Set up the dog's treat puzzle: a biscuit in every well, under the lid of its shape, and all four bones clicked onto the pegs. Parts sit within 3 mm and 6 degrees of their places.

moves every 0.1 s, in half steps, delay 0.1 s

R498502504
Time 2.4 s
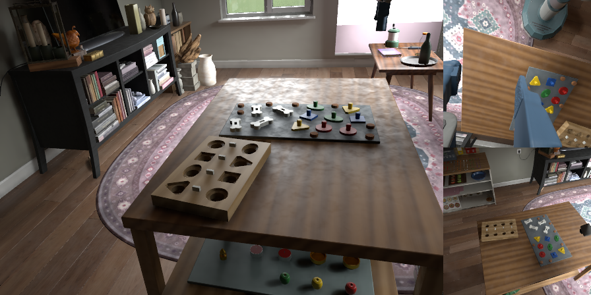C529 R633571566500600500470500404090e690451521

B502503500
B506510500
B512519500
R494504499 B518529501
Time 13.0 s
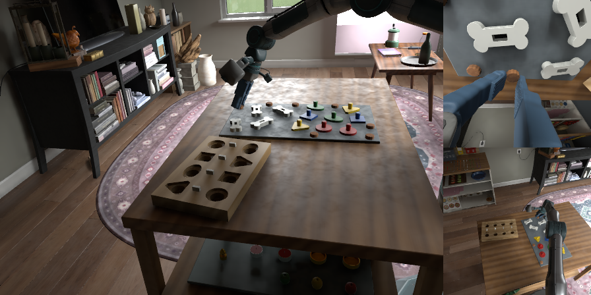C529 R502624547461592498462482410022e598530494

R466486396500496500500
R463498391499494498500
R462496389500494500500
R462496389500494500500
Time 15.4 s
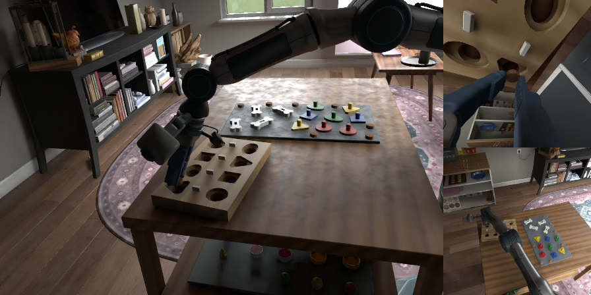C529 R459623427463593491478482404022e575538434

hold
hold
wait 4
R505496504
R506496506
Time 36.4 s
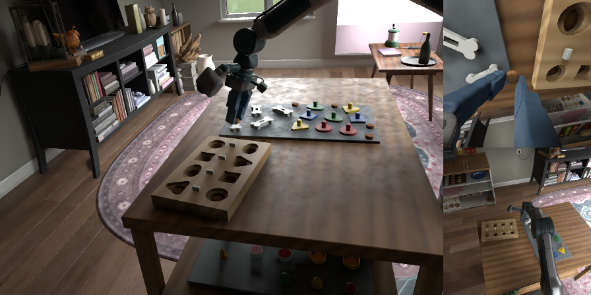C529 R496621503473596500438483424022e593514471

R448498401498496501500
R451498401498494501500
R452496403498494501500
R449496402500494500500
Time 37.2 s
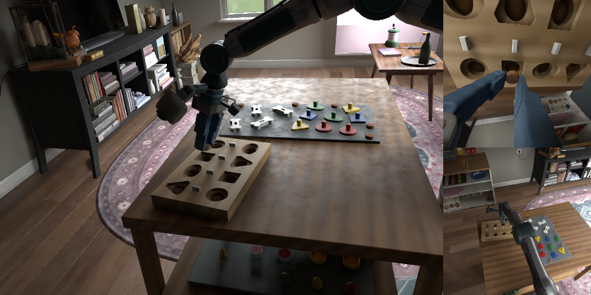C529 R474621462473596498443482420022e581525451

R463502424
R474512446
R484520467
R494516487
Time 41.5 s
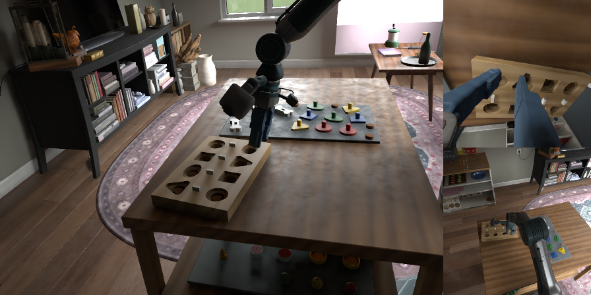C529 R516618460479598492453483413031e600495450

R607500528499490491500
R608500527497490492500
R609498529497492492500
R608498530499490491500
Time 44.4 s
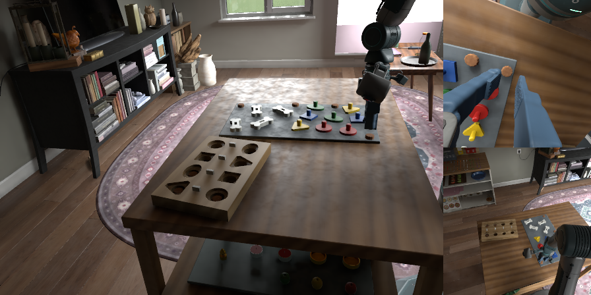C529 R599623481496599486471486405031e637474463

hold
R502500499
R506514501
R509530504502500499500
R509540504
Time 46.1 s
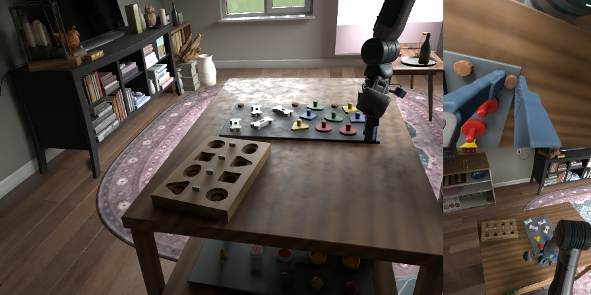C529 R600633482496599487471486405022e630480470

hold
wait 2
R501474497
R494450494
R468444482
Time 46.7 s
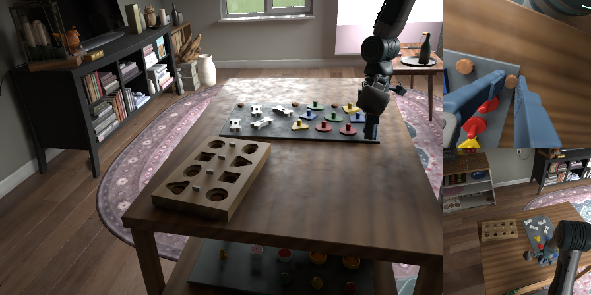C529 R600630482496599487471486405022e631479469

R436454469500498500500
R411474459500496500500
R402490452500496500500
R398498450500494500500
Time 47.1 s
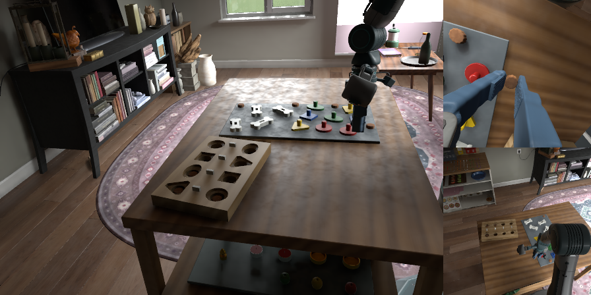C529 R586622476496599487473487405022e632476460

R397498451498494501500
R399498452498494501500
R399498452498494501500
R399498452499494503500
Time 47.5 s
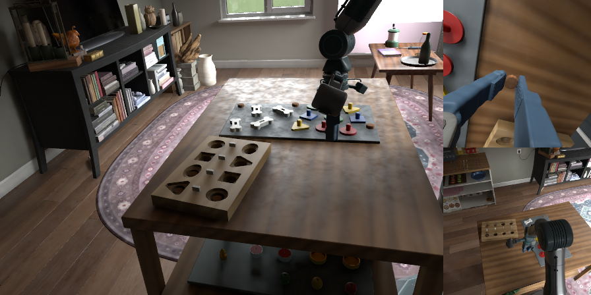C529 R564622466498599487476487404022e621480455

R398498453499494503500
R398498453499494503500
R398498453498494501500
R399500452498494501500
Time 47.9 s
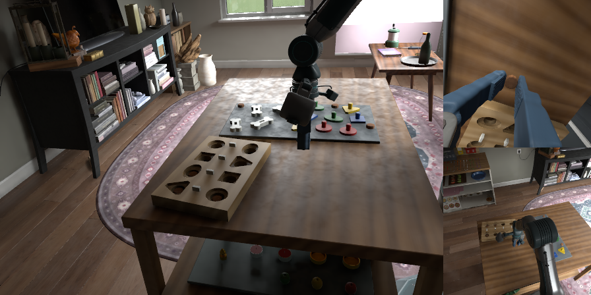C529 R543622456498599487481487403022e610487450

R401500453
R401498453499496503500
R399496454499494503500
R398498453499494503500
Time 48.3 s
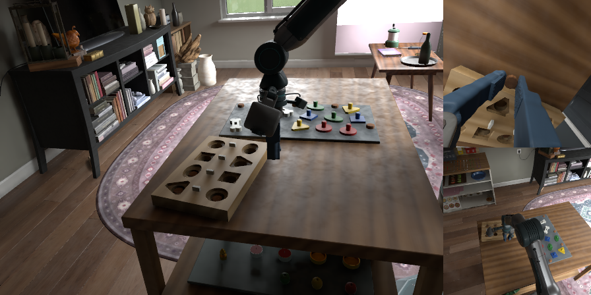C529 R521622446499599487484487402022e598497446

R401498453499494503500
R410500457
R421502464
R442512475
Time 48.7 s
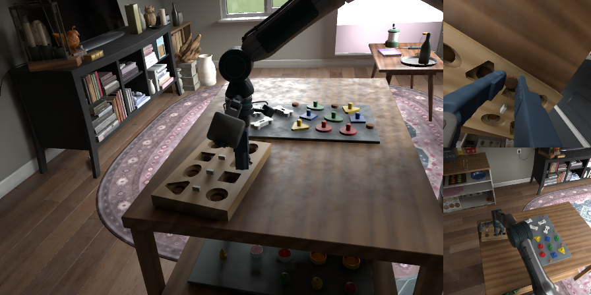C529 R501623437499599487487487402022e587511441

R465520486
R485518495
R496510498
hold
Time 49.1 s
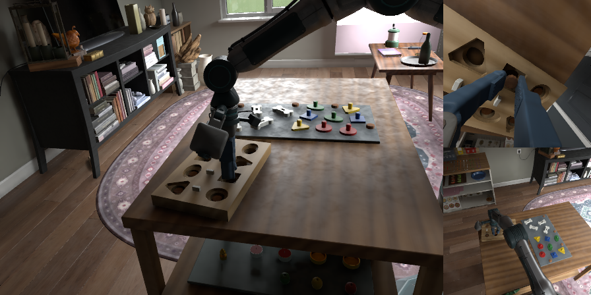C529 R494626434499599487487487402022e581521439

R503500501498500501500
hold
hold
hold
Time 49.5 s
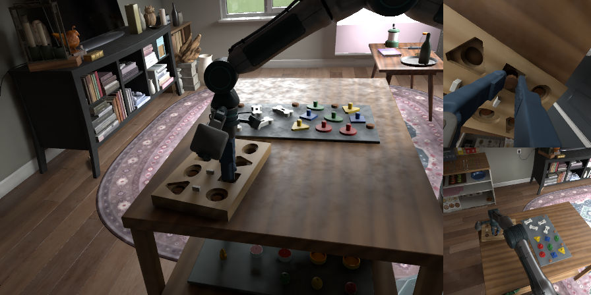C529 R494627434498599486487486402022e581521439

hold
hold
R504496502
R505496504
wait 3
R503498501
R503500501
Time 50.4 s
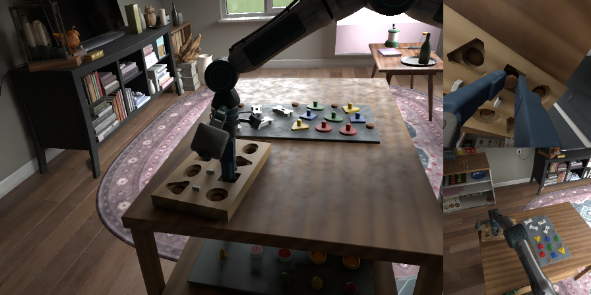C529 R494627434498599486487486402022e581521439

hold
R503500501
hold
hold
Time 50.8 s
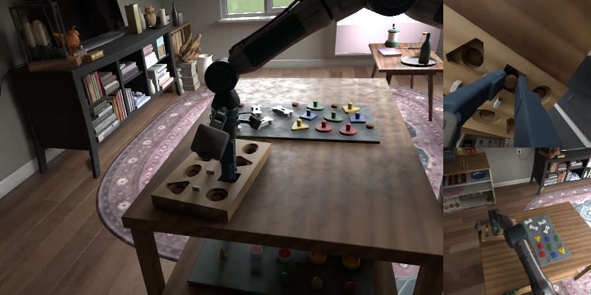C529 R494627434498599486487486402022e581521439

hold
R503496501500500500503
hold
hold
hold
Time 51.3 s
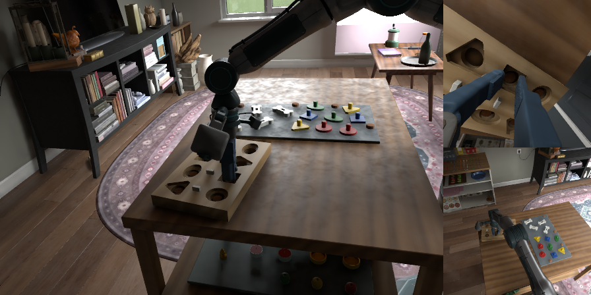C529 R494627434499599486487486402025e581521439

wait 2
R504474502500500500506
R507452507
R519444535500504500500
R537456567498508501500
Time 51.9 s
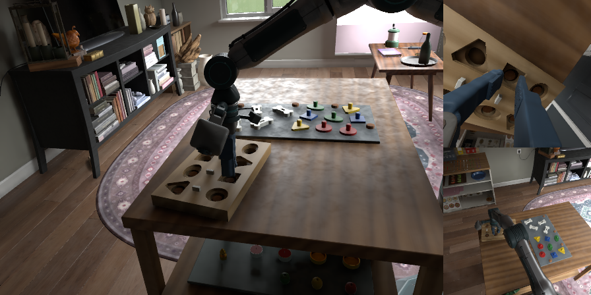C529 R494623434499599487487486402031e583519439

R547476591499514503500
R550490600501518502500
R550498600500522500500
R550498600500522500500
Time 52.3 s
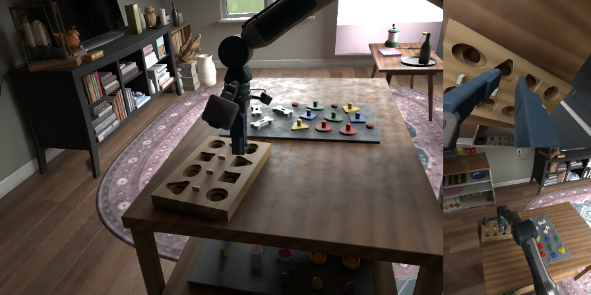C529 R503618451496599487479486403031e589509448

R552496602501522502500
R552496602501522502500
R552496602501522502500
R550498600501522502500
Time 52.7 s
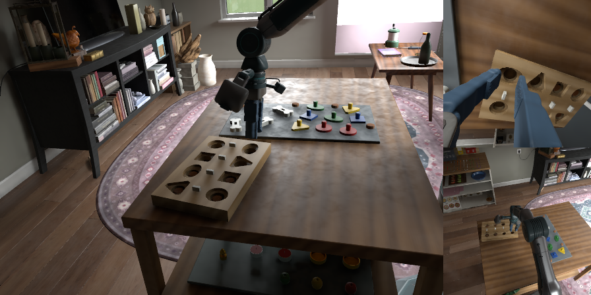C529 R513617472493599487463485408031e596503458

R550498600501524502500
R550498600501524502500
R550496600503522501500
R550498600503522501500
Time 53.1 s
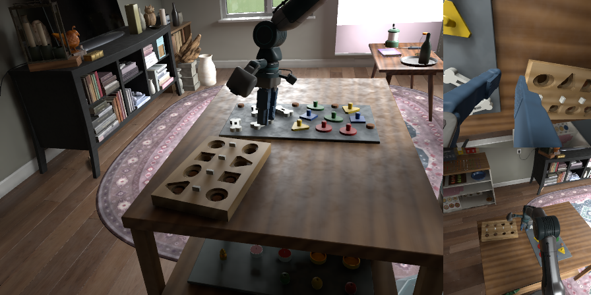C529 R523617494489599488448484416031e602500468

R550498600503522501500
R550498600501522502500
R550496600501522502500
R550496600503522501500
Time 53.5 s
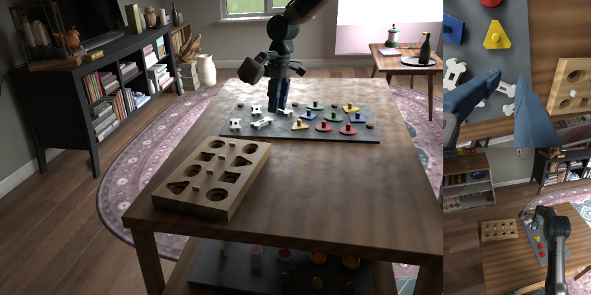C529 R533617515486599491436484425031e608499478

R551498598503522501500
R551498598503522501500
R552498599503522501500
R549496599503518501500
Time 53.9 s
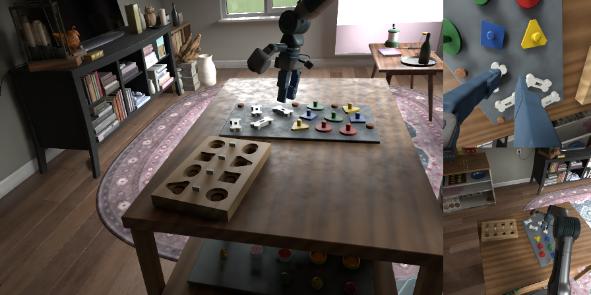C529 R544618536484599494425484436031e614501487

R546498589503512501500
R541502578503506501500
R530510557
R519520535
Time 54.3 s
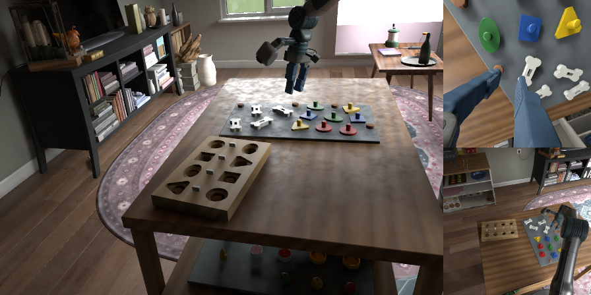C529 R553618555483598496419484443031e619504496

R508518514
R502510503
R502502499
hold
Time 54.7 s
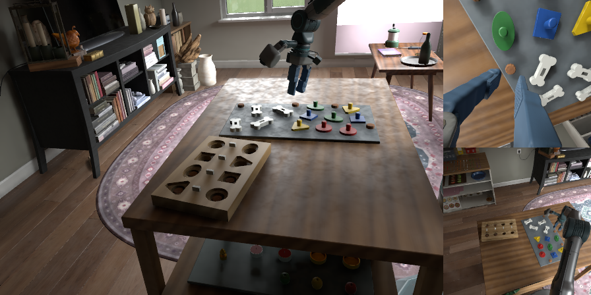C529 R556622560483598496419484443031e619508500

hold
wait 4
R501496494
R500496493
hold
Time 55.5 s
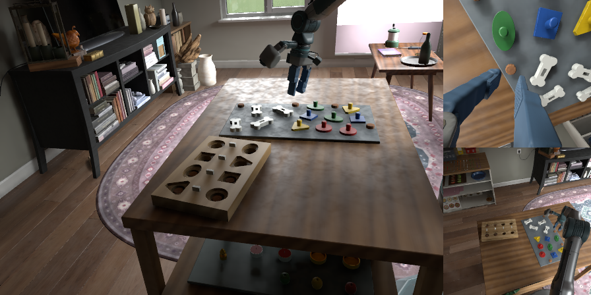C529 R556622560483598497419484443031e619508500

R501498497
hold
R501500497
R500516496
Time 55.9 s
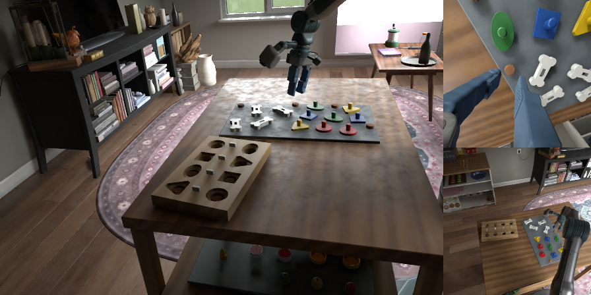C529 R556622560483598497419484443031e619508500

R499534494500502500500
R497542495
R498538497
R501530497
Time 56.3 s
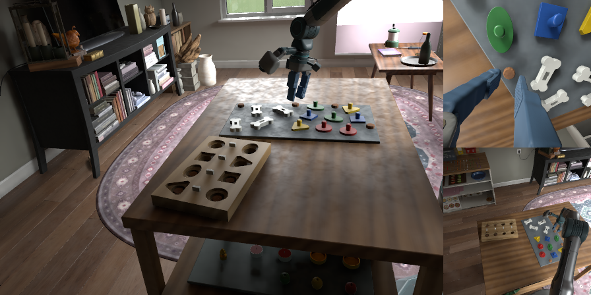C529 R555628560483599497419484444031e617511501

R501520497
hold
R501500497
hold
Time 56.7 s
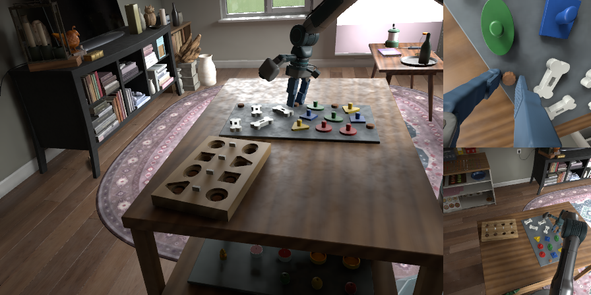C529 R555633559483599497419484444031e616513502

hold
R501498497498500501489
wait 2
R501496497501500502500
hold
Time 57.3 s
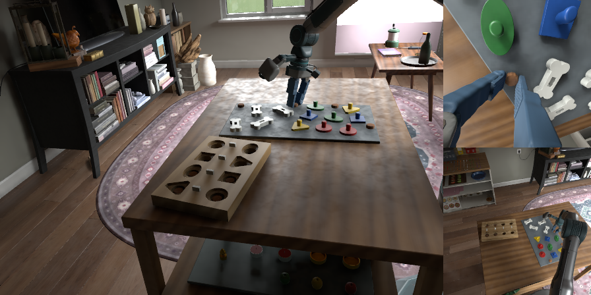C529 R555633559483598496419484444022e616514502

hold
hold
hold
R503474498
R499450494
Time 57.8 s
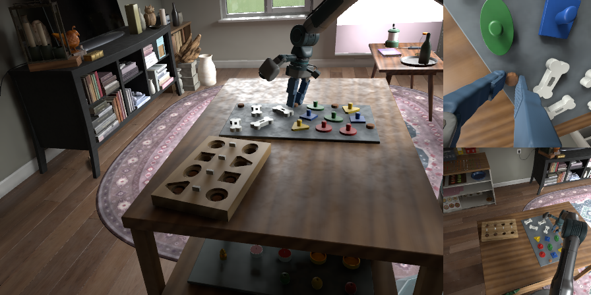C529 R555633559483598496419484444022e616513502

R481436474
R462444450
R442464430
R433484419
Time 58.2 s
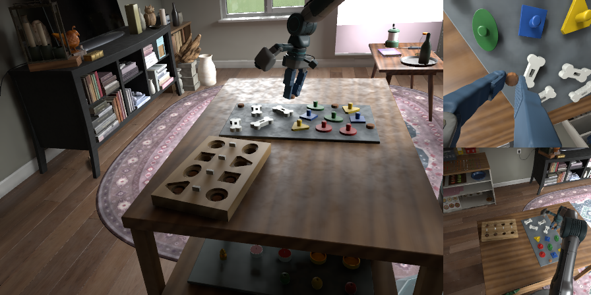C529 R549622553482598497419484444022e617507497

R430496414
R430498414
R430496414
R430496414
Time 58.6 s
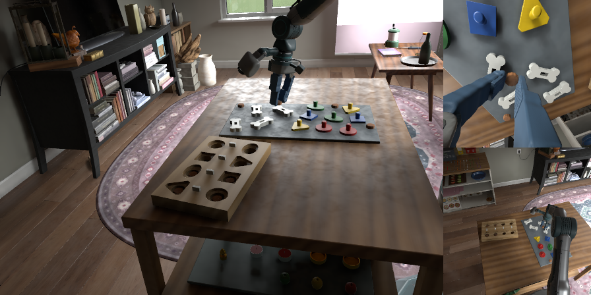C529 R534621536483598497419484444022e610506488

R430496414
R428498415
R428498415
R430498414
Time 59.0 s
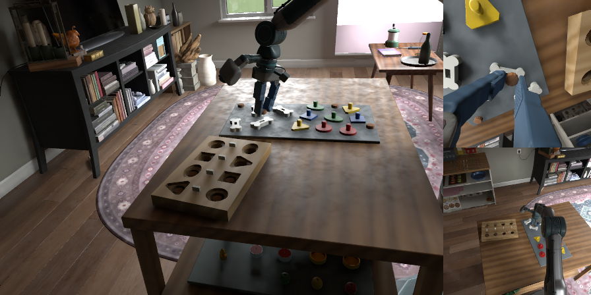C529 R519621518483599497418484444022e602507479

R430496414
R431496416
R431496416
R430496414
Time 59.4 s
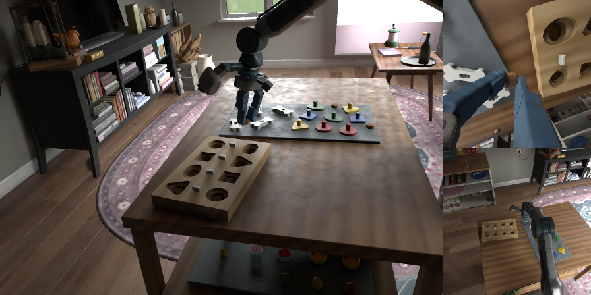C529 R504621501483599497418484444022e594511470

R430496414
R431496416
R431498416
R432498417
